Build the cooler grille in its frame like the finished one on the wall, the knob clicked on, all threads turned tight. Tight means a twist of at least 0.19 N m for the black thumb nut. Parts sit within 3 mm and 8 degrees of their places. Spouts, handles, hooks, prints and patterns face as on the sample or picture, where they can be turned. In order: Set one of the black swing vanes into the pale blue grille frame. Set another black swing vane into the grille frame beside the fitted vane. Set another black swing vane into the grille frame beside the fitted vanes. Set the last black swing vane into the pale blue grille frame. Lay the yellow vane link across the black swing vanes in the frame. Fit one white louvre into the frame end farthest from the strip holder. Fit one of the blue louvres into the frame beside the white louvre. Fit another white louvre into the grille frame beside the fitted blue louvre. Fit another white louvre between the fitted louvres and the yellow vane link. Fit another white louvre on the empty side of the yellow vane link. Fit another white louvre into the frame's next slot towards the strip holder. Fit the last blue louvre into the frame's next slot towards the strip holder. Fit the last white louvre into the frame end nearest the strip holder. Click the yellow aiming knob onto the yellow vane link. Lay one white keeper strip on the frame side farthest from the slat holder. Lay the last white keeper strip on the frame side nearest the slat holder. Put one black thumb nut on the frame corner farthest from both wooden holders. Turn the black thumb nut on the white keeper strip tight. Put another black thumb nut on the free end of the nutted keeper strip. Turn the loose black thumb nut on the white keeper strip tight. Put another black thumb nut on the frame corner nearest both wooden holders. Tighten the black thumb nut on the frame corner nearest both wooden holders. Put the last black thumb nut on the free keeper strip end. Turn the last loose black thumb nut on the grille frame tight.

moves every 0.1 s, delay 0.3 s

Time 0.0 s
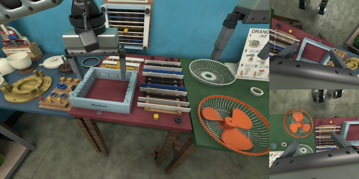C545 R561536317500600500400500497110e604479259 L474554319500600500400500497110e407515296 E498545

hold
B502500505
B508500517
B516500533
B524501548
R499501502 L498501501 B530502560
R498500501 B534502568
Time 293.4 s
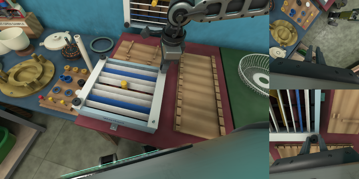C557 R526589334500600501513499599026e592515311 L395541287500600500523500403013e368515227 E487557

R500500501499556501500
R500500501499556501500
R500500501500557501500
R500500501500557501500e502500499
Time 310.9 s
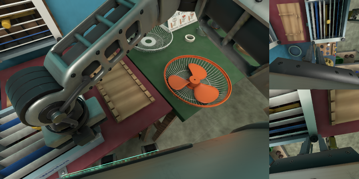C557 R467587271499600501588500548026e520512316 L395541287500600500523500403013e369515227 E487557

R501503500499552500500
R501503500499533500500
R501503500499513500500
hold
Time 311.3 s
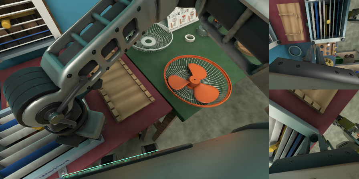C557 R467587271500600501596500471026e519511316 L395541287500600500523500403013e369515227 E487557

hold
R500500500500500500500
hold
hold
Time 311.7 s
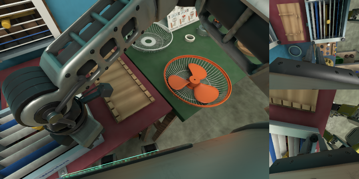C557 R467587271500600501583500444026e519510315 L395541287500600500523500403013e368515227 E487557

hold
R500500500500500500511
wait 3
R500500500500499500500
R501501500499482500500
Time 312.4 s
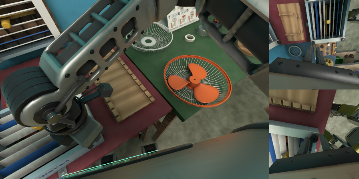C557 R467587271500600501583500444037e519510315 L395541287500600500523500403013e368515227 E487557

R502503500499460500500
R502503500500447500500
R501501499500444500500
R500500499500443500500
R501500500500444500500
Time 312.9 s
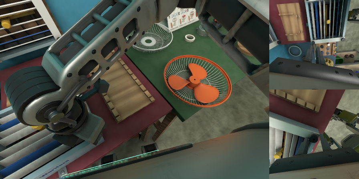C557 R467587271500600500595500469037e520511316 L395541287500600500523500403013e368515227 E487557

R501500501500444500500
R500500501500443500500
R500500500500443500500
R500500500500444500500
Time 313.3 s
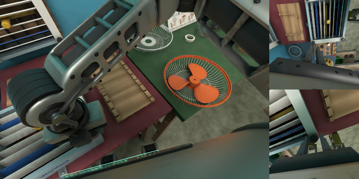C557 R467588271500600500588500548037e520513316 L395541287500600500523500403013e368515227 E487557

R500500501500444500500
R500500501500444500500
R500500501500444500500
R500500501500443500500
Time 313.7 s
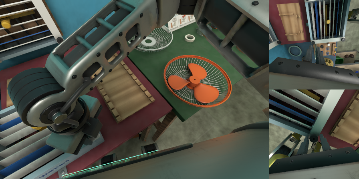C557 R468588271500600500524500597037e520514317 L395541287500600500523500403013e368515227 E487557

R500500500500443500500
R500500500500444500500
R499500500500444500500
R499500501500444500500
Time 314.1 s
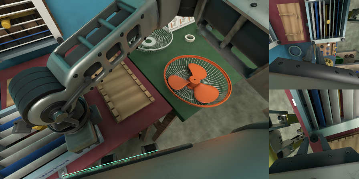C557 R468587272500600500445500584037e521515317 L395541287500600500523500403013e368515227 E487557

R499500500500443500500
R499500500500443500500
R499500500500444500500
R500500500500444500500
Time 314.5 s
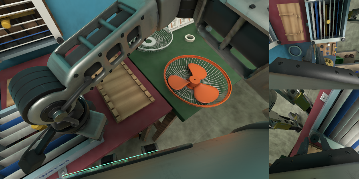C557 R467587272500600500401500517037e521516317 L395541287500600500523500403013e368515227 E487557

R500500500500444500500
R500500500500443500500e499496499
R499500499500443500500
R499500499501444500500
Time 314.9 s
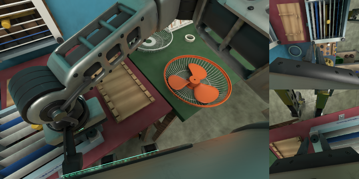C557 R467588272500600500421500439037e521517317 L395541287500600500523500403013e368515227 E487557

R500500499500444500500
R501500499500445500463
R500500500500462500500
R500500499500484500500
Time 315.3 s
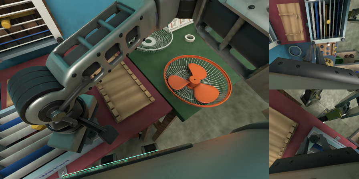C557 R467587271500600500491500400037e521516317 L395541287500600500523500403013e368515227 E487557

hold
hold
R500500500500523500500
R500500500500546500500
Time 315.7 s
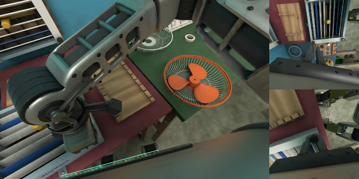C557 R467587271500600500544500410026e521517317 L395541287500600500523500403013e368515227 E487557

R500500500500556500500
R500500500500556500500
R500501501500556500500
R500501501500556500500
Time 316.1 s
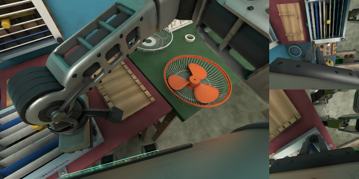C557 R467587271500600500513500401026e521517317 L395541287500600500523500403013e368515227 E487557

R500501501500557500500
R501501502500557500500
R501501502500557500500
R501501502500557500500e501496500
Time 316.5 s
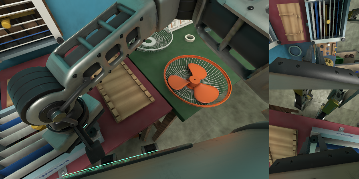C557 R467588271500600500437500422026e521517317 L395541287500600500523500403013e368515227 E487557

R502501502500557500500
R502501502500556500500
R503501502500556500500
R503501501500557500500
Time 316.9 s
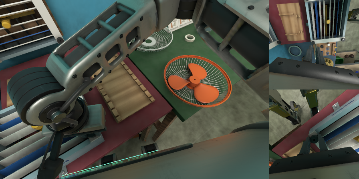C557 R467587271500600500400500494026e521516317 L395541287500600500523500403013e368515227 E487557

R503501501500557500500
R503501501500556500500
R503501501500556500500
R504501500500557500500
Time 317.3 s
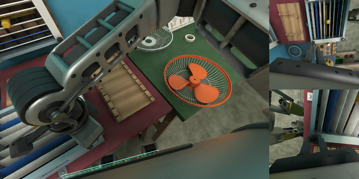C557 R467587271500600500428500569026e521515317 L395541287500600500523500403013e369515227 E487557

R504501500500557500500e501495500
R503501499500556500500
R503501499500556500500
R503501499500556500500
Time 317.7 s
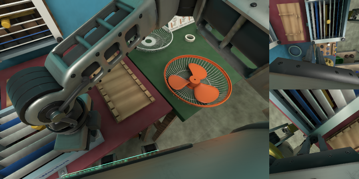C557 R467587271500600500501500600026e521515317 L395541287500600500523500403013e369515227 E487557

R503501499500556500500
R502501498500557500500
R502501498500557500500
R502501498500556500500
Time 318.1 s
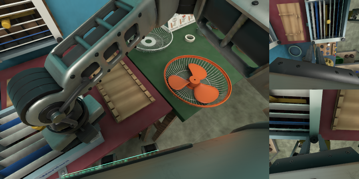C557 R467588271500600500574500567026e520514316 L395541287500600500523500403013e369515227 E487557

R501501498500556500500
R501501498500553500511e499496499
R501501498500534501500
hold
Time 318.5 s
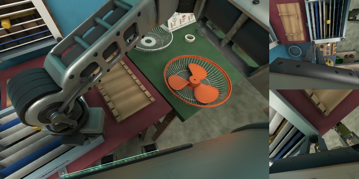C557 R467588271500600500600500491026e520513316 L395541287500600500523500403013e369515227 E487557

R500500501500502500500
hold
hold
hold
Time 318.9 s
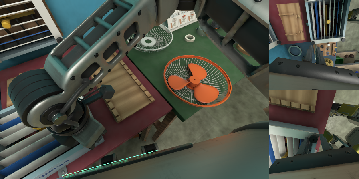C557 R467588271500600500583500444037e520512316 L395541287500600500523500403013e368515227 E487557

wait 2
R500500499500477500500
R501500499500454500500
R501500500500444500500
R501500500500444500500
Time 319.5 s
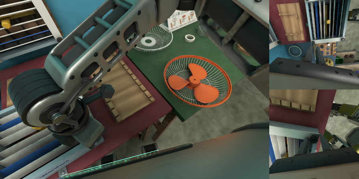C557 R467588271500600500583500444037e520512316 L395541287500600500523500403013e368515227 E487557

R500500500500444500500
R500500500500444500500
R500500501500444500500
R501500501500443500500
